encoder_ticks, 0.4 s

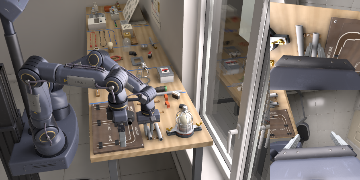R joints -18 8 -43 77 -13 89 -25, 391 -434 284, 0 0 -100, 0 -100 0, 110. L joints -31 71 6 53 -24 69 -45, 542 -125 17, 0 0 -100, -100 0 0, 18. Torso joints 493. Base. Camera 355 -1351 1023, 9 85 -52, 99 -14 -6
1840,2140,1560,2920,1903,3061,1767,110,1692,2859,2116,2653,1776,2834,1535,18,493,0,0,2048

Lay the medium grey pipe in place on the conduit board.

1762,2170,1580,2992,1914,2976,2104,90,1674,2801,2125,2623,1788,2923,1525,0,493,0,0,2048
